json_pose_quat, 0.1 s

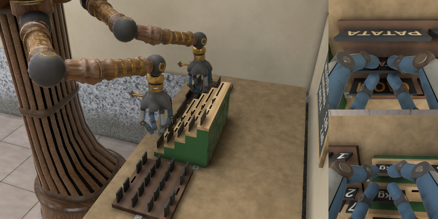R 608 -285 112, 2 -8 -100, 77 64 -3, 28, tips 0 -24 178, 24 0 179, 0 24 179, -24 0 179. L 696 213 61, 7 0 -100, -64 77 -5, 28, tips 0 24 179, 23 0 178, 0 -24 179, -24 0 179. Base. Camera 971 -1360 880, -25 82 -51, 96 29 -1
{"right": {"position": [0.608, -0.285, 0.112], "rotation": [0.026, 0.425, 0.904, -0.029], "gripper": 0.028, "thumb": [0.000, -0.024, 0.178], "index": [0.024, 0.000, 0.179], "middle": [0.000, 0.024, 0.179], "ring": [-0.024, 0.000, 0.179]}, "left": {"position": [0.696, 0.213, 0.061], "rotation": [0.032, -0.342, 0.939, -0.014], "gripper": 0.028, "thumb": [0.000, 0.024, 0.179], "index": [0.023, 0.000, 0.178], "middle": [0.000, -0.024, 0.179], "ring": [-0.024, 0.000, 0.179]}, "base": [0.000, 0.000, 0.000]}

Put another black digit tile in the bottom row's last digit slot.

{"right": {"position": [0.600, -0.335, 0.108], "rotation": [0.041, 0.424, 0.903, -0.048], "middle": [0.000, 0.025, 0.179], "ring": [-0.023, 0.000, 0.179]}, "left": {"index": [0.023, 0.000, 0.179], "ring": [-0.024, 0.000, 0.178]}}
